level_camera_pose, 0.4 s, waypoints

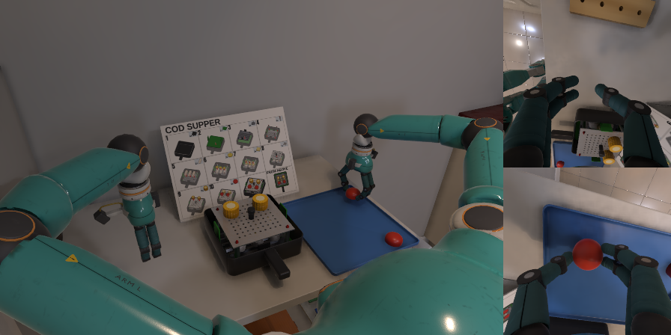R 336 663 948, -1 100 0, 64 0 -77, 39, tips 0 -28 145, 12 28 146, -12 28 146. L -225 548 567, 1 100 0, -48 0 88, 24, tips 0 20 145, 12 -20 147, -12 -20 146. Base. Camera 712, 0 52 86, 100 0 0
R584666487499600500564500423039t500500500i500500500m500500500 L444637392501600500452500588024t500500500i500500500m500500500 B500500500

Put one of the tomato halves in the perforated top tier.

R578644483500600500564500423024t500513496i500490497m500490498 Lm500501500
